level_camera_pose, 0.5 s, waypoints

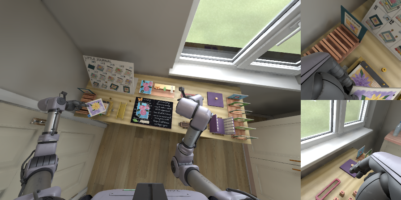R 234 571 237, -8 90 42, 98 0 17, 96, tips 15 -12 123, 26 105 124, 5 106 125, -16 106 122, -40 102 103. L -489 736 246, 76 65 0, 59 -68 -43, 0, tips 15 -40 124, 21 -52 125, 5 -52 124, -12 -42 56, -28 -39 51. Base. Camera 1722, 0 93 37, 100 0 0
R559643309492590542598500517096t500500500i500500500m500500500r500500500l500500500 L378684312576565500559432457000t500500500i500500500m500500500r500500500l500500500 B500500500

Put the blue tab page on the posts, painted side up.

L379691309588536531543411484000t503481492i499511495m500508496r500500501l500500501
